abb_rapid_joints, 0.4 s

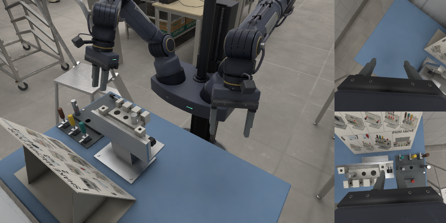R joints -2 35 42 72 -51 80 43, 562 -81 263, 34 0 -94, 0 -100 0, 29. L joints -12 10 -18 83 -26 68 28, 496 367 267, 29 17 -94, 50 -86 0, 80. Torso joints 499. Base. Camera 942 491 710, -60 -45 -66, -60 80 0
T_ROB_R: MoveAbsJ [-1.8,34.9,42.1,71.9,-51.2,80.1,43.0], vmax, fine, tool0;
T_ROB_R: g_MoveTo 29.4;
T_ROB_L: MoveAbsJ [-12.0,10.1,-17.9,82.9,-26.0,67.9,27.8], vmax, fine, tool0;
T_ROB_L: g_MoveTo 79.9;
Set_torso [499.3];
Set_base [0.0,0.0,0.0];

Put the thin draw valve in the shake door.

T_ROB_R: MoveAbsJ [9.0,32.9,41.7,83.4,-51.8,68.9,41.6], vmax, fine, tool0;
T_ROB_L: MoveAbsJ [-12.0,10.2,-17.9,82.8,-26.1,67.9,27.8], vmax, fine, tool0;
Set_base [0.0,-0.2,0.0];
